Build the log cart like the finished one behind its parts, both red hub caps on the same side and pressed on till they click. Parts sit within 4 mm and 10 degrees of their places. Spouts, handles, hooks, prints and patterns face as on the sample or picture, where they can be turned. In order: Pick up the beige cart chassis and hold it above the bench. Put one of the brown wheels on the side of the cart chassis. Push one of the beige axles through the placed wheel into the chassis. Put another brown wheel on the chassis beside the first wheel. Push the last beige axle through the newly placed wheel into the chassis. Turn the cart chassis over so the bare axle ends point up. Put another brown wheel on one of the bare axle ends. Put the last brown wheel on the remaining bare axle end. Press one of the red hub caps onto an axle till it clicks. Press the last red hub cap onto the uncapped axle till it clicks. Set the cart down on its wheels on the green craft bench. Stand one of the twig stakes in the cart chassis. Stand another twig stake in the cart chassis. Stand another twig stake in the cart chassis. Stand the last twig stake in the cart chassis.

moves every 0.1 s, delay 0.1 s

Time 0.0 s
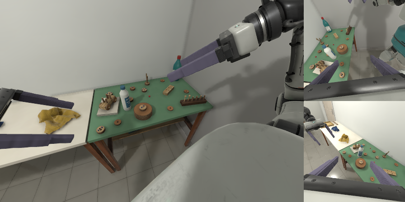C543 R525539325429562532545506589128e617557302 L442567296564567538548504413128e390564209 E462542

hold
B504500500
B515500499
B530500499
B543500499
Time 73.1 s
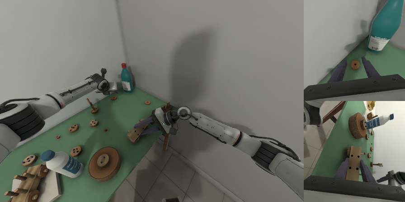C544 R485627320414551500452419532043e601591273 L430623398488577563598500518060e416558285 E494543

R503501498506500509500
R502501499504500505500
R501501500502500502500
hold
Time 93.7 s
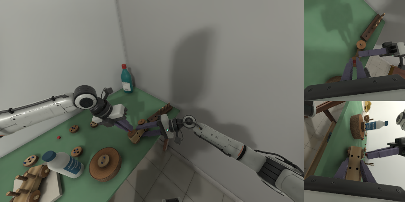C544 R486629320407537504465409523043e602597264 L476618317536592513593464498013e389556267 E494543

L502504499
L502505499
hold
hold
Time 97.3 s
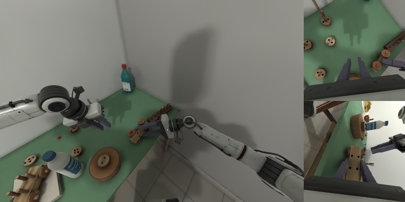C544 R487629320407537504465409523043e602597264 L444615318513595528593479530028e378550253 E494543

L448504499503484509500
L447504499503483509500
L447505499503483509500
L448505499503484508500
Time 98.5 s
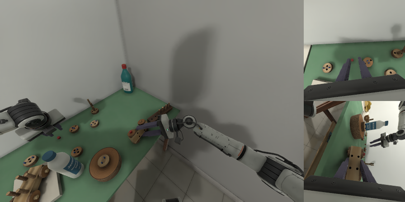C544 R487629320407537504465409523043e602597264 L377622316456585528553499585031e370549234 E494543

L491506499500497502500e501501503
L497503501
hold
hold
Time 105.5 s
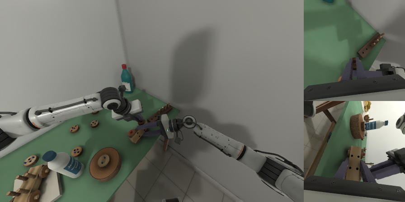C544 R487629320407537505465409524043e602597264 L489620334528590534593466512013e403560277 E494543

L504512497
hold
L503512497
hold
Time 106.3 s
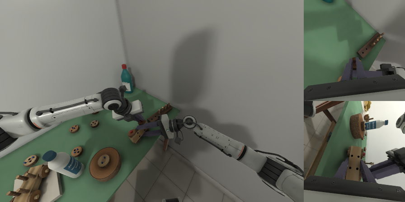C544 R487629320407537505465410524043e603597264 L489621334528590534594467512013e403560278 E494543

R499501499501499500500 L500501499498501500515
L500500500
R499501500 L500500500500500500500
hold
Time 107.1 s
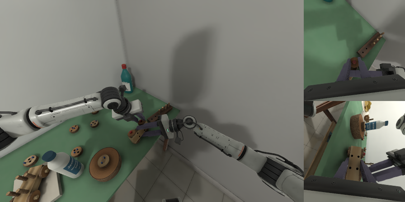C544 R487629320407537505465409523043e602597264 L489620334528590533594467511028e403559277 E494543

L478482500502504504500
L466482495503507506500
L456483492504509508500
R499498500499501499500 L451486489504510509500
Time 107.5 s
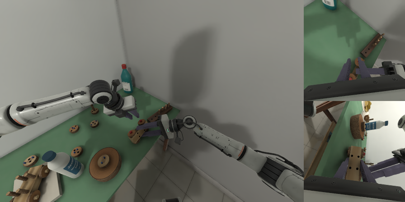C544 R487629320407537505465409523043e602597264 L479613333525590535596472505028e396555274 E494543

R499494501497503499500 L449488488505511509500
R499487502496505499500 L448491487505511509500
R500481503494507500500 L448494487505511510500
R501478504493509500500 L451498487504510509500
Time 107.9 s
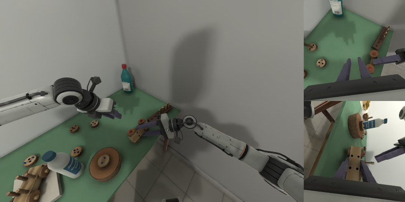C544 R486626320408539507464411528043e604595265 L456607328519591538598485487028e382549259 E494543

R501477505492509499500 L457500488504509508500
R500476506491509499500 L469502492503507506500
R501476508491510499500 L481503496502504504500
R501477510491510498500 L491502498
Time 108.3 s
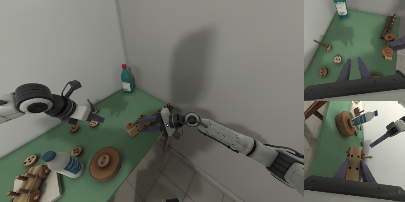C544 R487616322410542515468416544043e608590268 L438607323514590542596498473028e373547244 E494543

R501477511491510498500 L498500499500500501500
R501476514490511499500 L500500500
R501475516489512499500
R502476520489513498500
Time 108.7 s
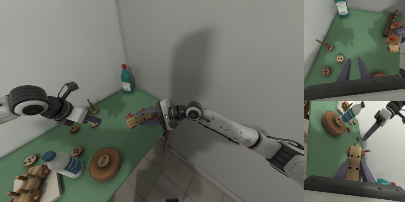C544 R487606327415547523474424560043e608586272 L436607323512590542596500472028e373547242 E494543

R502478523488513498500
R502481526488513498500
R502484527489514498500
R502488529489514498500
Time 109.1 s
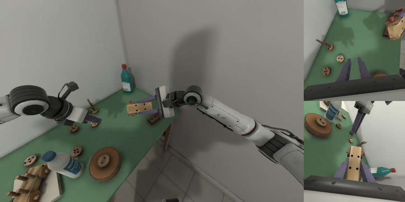C544 R488597337422555529485437577043e602582280 L436607323512590542596500472028e373547242 E494543

R502492531488513498500
R503498532489513498500
R503502532489514498500
R503507531489514498500
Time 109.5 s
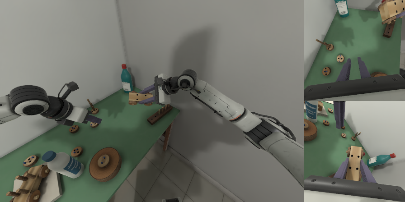C544 R489593351431564534500453588043e594577288 L436607323512590542596500472028e373547242 E494543

R502511529489513498500
R502517527489513497500
R503520525489513497500
R503523522489513498500
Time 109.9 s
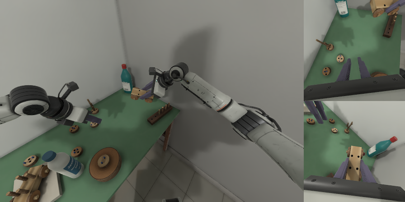C544 R490599364441573535517469594043e584573294 L436607323512590542596500472028e373547242 E494543

R503526518489514498500
R502528514489514497500
R502529511489513497500
R502530508489513498500
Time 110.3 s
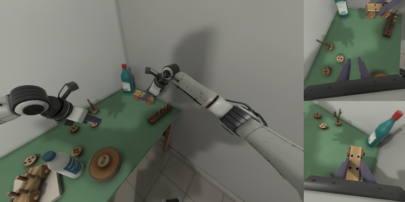C544 R491610372451581532536485592043e575572297 L436607323512590542596500472028e373547242 E494543

R502531505490512498500
R501526502493508499500
R501520501496505499500
R501517500497504499500
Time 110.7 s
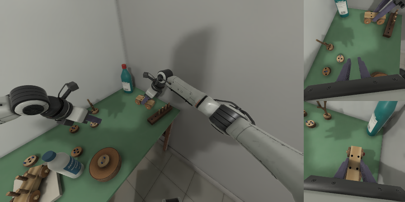C544 R492624375458587527550497586043e567572297 L436607323512590542596500472028e373547242 E494543

R500516500498503499500
R500513500499502500500
R500508500
R500503500
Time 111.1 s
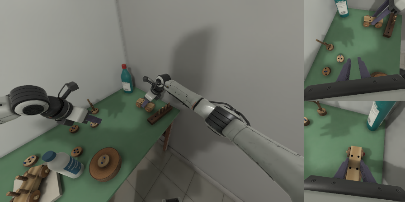C544 R492631375460588526555500584043e564573297 L436607323512590542596500472028e373547242 E494543

hold
hold
R500500500499500499500
R500500500499500499516
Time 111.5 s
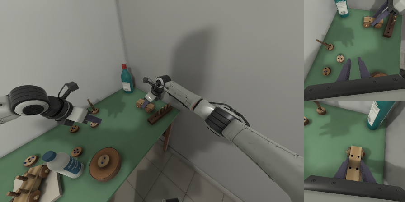C544 R492632375460588526555500584043e564573297 L436607323512590542596500472028e373547242 E494543

R500500500500500500500
hold
hold
hold
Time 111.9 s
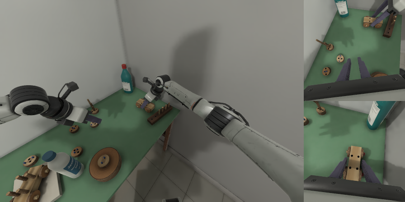C544 R492632375461588526555500584059e563573297 L436607323512590542596500472028e373547242 E494543

hold
R501499499
R502496498
R505491497
R508484495
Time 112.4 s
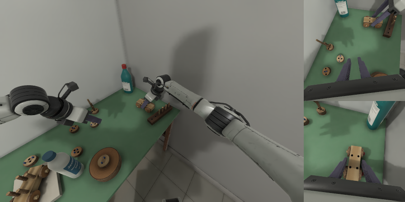C544 R493631375461588526555500584059e564573297 L436607323512590542596500472028e373547242 E494543

R512479492500501500500 L503500501
R517477488500503500500 L509500503500501500500
R525477484499506500500 L518500507500502500500e506499516
R531478481499508500500e534505492 L528500511501502500500
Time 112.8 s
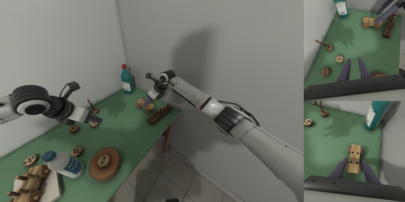C544 R498622371461588527557500582059e573573297 L437607323513590542596500471028e373547244 E494543

R535480478499509499500e535506489 L537500515502503499500
R538483475499509499500 L543500518502503499500
R539485474499510500500 L547500519502503499500
R540487474498510500500 L548500519502504499500
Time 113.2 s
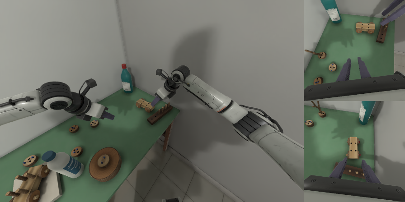C544 R513613361466589532567499574059e590575292 L453607330515589543594500467028e381548258 E494543

R541489473498510499500 L548501519502504499500
R541491473499510499500 L547502519503504499500
R541493472499510499500 L547502519502504499500
R541495472498511499500 L547502519502503499500
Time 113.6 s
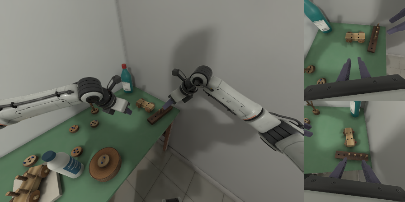C544 R531608349472589536578500563059e606574283 L474608338519587545592500462028e395551273 E494543

R539498474498510500500 L548502519503503499500
R535500477498509500500 L548503519503504499500
R527501482499507499500 L547503518502504499500
R518502488499504499500 L546504518502504499500
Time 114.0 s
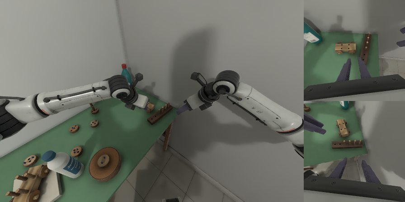C544 R548606338478590538587500550059e620572271 L495609347522586546590500457028e412553284 E494543

R510501494499502500500 L541506517502504499500
L533507514502503499500
L523507509502502499500
L513506505
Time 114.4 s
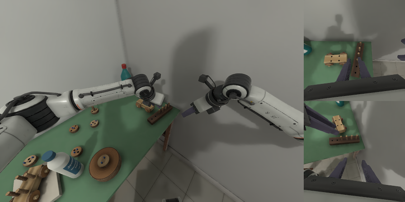C544 R553607334480590539589500546059e624570267 L513611354525585547588500452028e429554289 E494543

L505503503
hold
L500500500
hold
hold
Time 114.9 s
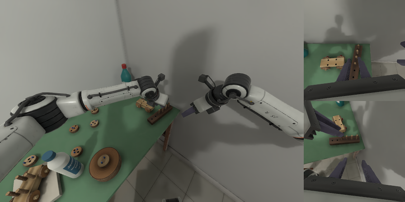C544 R553607334480590538589500547059e624570267 L517613355526584547587500451028e432555290 E494543

L500504500
L500508500e499501499
L500514500e500503499
L499518500
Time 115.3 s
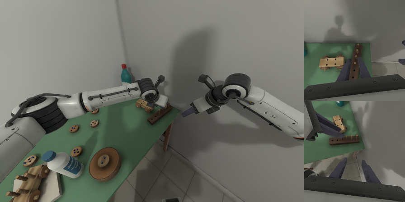C544 R553607335480590538589500547059e624570267 L517615355526584547587500451028e432556290 E494543

L500520500500500499500
L500517500
L500511500
L500506500
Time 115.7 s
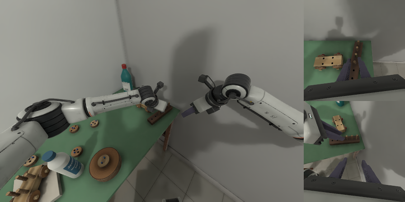C544 R553607335480590538589500547059e624570267 L517623355527584547587499451028e432560289 E494543

L500503500
L500501500
hold
hold
L500500500500500500472
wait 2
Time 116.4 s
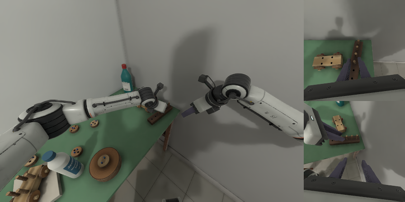C544 R553607335480590538589500547059e624570267 L517625355527584547587500451028e432561289 E494543

hold
hold
hold
L500498500
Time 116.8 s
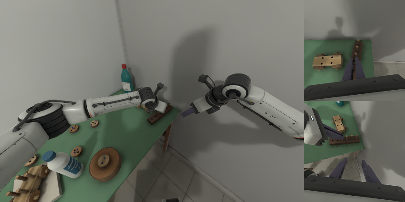C544 R553607335480590538589500547059e624570267 L517625355527584547587500451009e432561289 E494543

L500495500
L499489501
L498484501
L494480504500498500500
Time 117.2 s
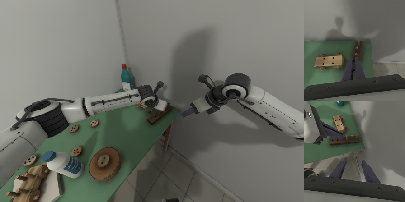C544 R553607335480590538589500547059e624570267 L517621355527584548587500451009e432559289 E494543

L486479510500496500500
L476483518500494501500
L467490524500491500500
L465497525500491500500
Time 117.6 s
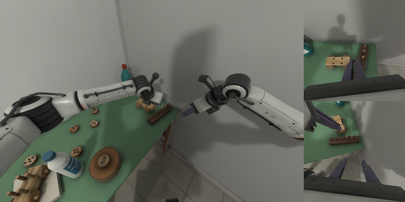C544 R553607335480590538589500547059e624570267 L509613361523584549591500458009e429555290 E494543

L469504522500492500500
L478507515500494500500
L488508508500496500500
L495505504
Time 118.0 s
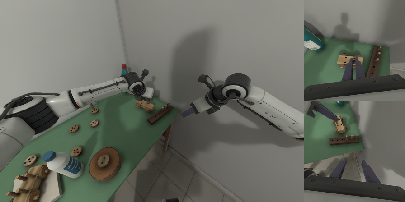C544 R553607335480590538589500547059e624570267 L497615369518584551595500468009e426555289 E494543

hold
hold
hold
L500502500
L500504500
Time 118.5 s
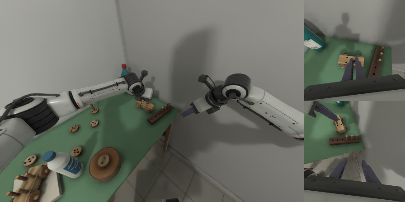C544 R553607335480590538589500547059e624570267 L496616370517584551595500469009e426555289 E494543

L499505500
L499505500
L499505500
L500505500
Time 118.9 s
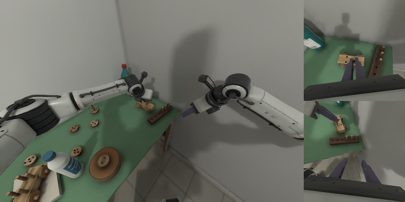C544 R553607335480590538589500547059e624570267 L496618370517584551595500469009e426556288 E494543

L501505500
L501507500
R500501500 L500509500500500500500
L500510500
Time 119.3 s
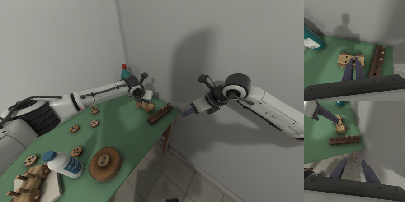C544 R553607335480590539589500547059e624570267 L496619370517584552595500469009e426557289 E494543

L500512499
L499514499
L499516500
L499517500
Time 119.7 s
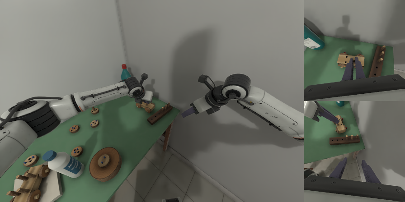C544 R553607335480590539589500547059e624570267 L496619371518583553595500469009e426558289 E494543

L499518500
hold
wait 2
L499517499
L499519499
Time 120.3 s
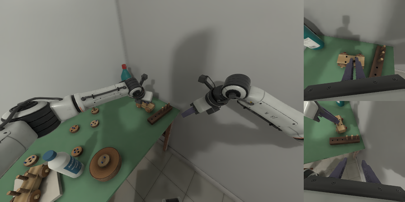C544 R553607335480590539589500547059e624570267 L496620371518583553595500469009e426558289 E494543

L499522499
L499523499
L499523499
hold
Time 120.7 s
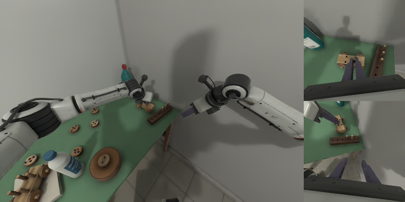C544 R553607335480590539589500547059e624570268 L496621371518582554595500469009e426559289 E494543

hold
L499512499
L500504499497500501516
L500502499
hold
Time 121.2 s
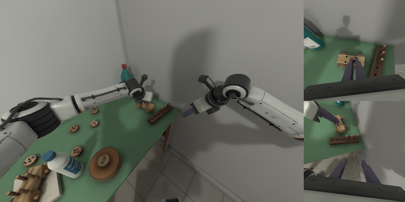C544 R553607334480590538589500547059e624570267 L496620370517583553595500469009e426558288 E494543

hold
L500499500
L500495500
L500491500
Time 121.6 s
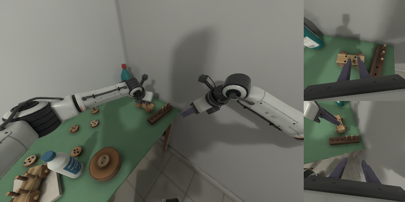C544 R553607334480590538589500547059e624570267 L496621370517584552595500469025e427558288 E494543

L502485499
L506479498500501500500
L516478495500504500500
L527481491500506500503
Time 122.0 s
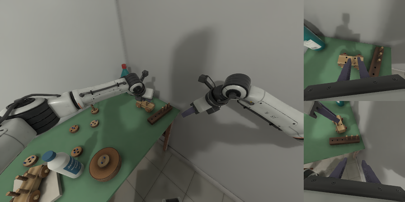C544 R553607334480590538589500547059e624570267 L498614370517584552595500468025e426555289 E494543

L537489487500507500500
L544498484500509500500
L541506485500508500500
L532510488500507500500e519502502
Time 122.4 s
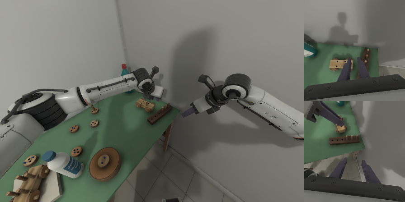C544 R553607334480590538589500546059e624570267 L513609364523584550591500458028e434553291 E494543

L520510493
L510507497500502500500
hold
hold
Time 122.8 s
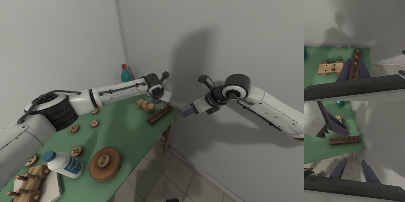C544 R553607334480590538589500547059e624570267 L523613361526584548588501452028e440554291 E494543

L500500500
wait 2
L500503500
L500508500
L500514500
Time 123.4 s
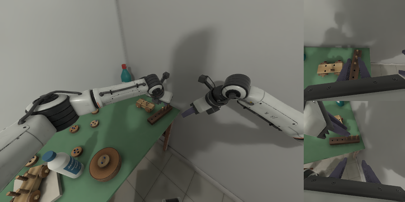C544 R553607334480590538589500547059e624570267 L523614361526584548587500451028e440555291 E494543

L500518500
L500519500
L500517500
L500512500
